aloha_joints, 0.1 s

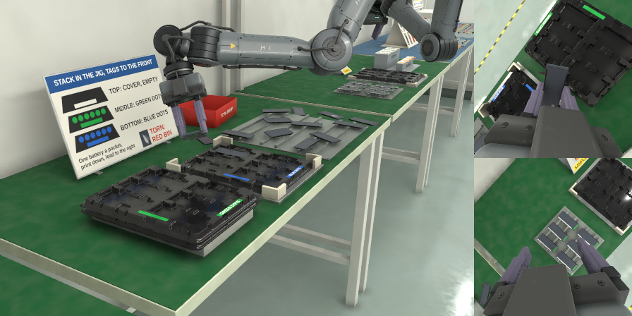R joints -2 0 28 124 2 -94 -2, 427 -459 227, 41 -23 -88, -46 -89 2, 94. L joints 2 30 44 77 -18 -112 94, 239 709 140, -46 15 -88, 73 62 -28, 37. Torso joints 549. Base. Camera -527 1456 481, 61 -71 -36, -76 -65 1
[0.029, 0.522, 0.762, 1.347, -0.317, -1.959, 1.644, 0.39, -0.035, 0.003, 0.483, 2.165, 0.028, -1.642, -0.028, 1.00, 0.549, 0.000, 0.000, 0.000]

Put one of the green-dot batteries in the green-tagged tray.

[0.137, 0.592, 0.856, 1.161, -0.274, -1.914, 1.720, 0.00, -0.036, 0.003, 0.483, 2.165, 0.028, -1.640, -0.028, 1.00, 0.550, 0.000, 0.000, 0.000]
